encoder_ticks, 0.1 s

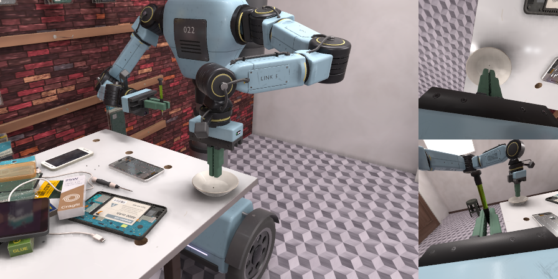R joints 26 30 -54 113 -66 36 -70, 325 69 118, -5 100 1, 100 5 -1, 8. L joints 73 58 -79 93 81 -87 -144, 470 358 52, -1 0 -100, 4 -100 0, 2. Torso joints 193. Camera 1041 751 427, -75 -54 -39, -58 81 0
2347,2393,1438,3329,1292,2457,1257,8,2879,2712,1150,3102,2973,1056,412,2,193

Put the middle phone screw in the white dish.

2347,2392,1439,3328,1293,2457,1254,0,2878,2712,1150,3104,2972,1058,414,5,193
